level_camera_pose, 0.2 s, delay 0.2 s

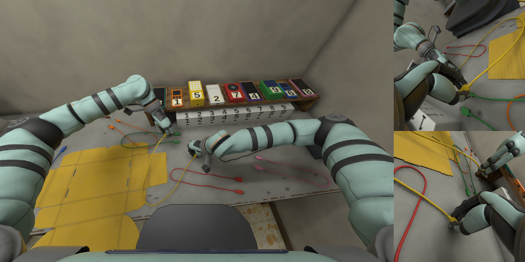R -7 526 257, 0 100 0, -78 0 63, 8, tips 13 27 105, 20 47 106, 6 47 105. L -129 458 321, 0 100 0, -79 0 61, 11, tips 13 -26 104, 20 -50 105, 6 -50 105. Base. Head 0 48. Camera 538, 0 81 59, 100 0 0
R498631314500600500422500563008t500500500i500500500m500500500 L468615330500600500421500561011t500500500i500500500m500500500 B500500500 E500500

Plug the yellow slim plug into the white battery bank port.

R500615314500600500419500559000t502518494i498491497m499492496 L467601329500600500413500550000t501479492i498510497m498511495
